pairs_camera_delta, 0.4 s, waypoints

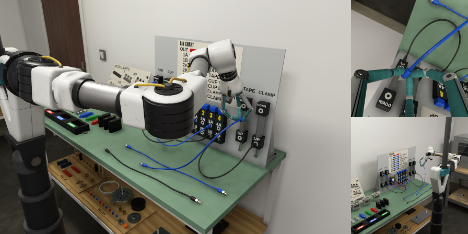R 246 4 999, 34 69 64, -67 -30 68, 8, tips 0 -17 199, 5 5 197, -6 4 198. Base. Camera 668, 1 -92 -38

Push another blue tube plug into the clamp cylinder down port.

position x=+61 y=-22 z=+41 rotation rx=-0.4 ry=-5.8 rz=-2.9 grip=-3 thumb thumb_x=+1 thumb_y=+21 thumb_z=-7 index index_x=-9 index_y=-15 index_z=-7 middle middle_x=+4 middle_y=-15 middle_z=-4 | base forward=+0 left=+0 turn_left=+0.0
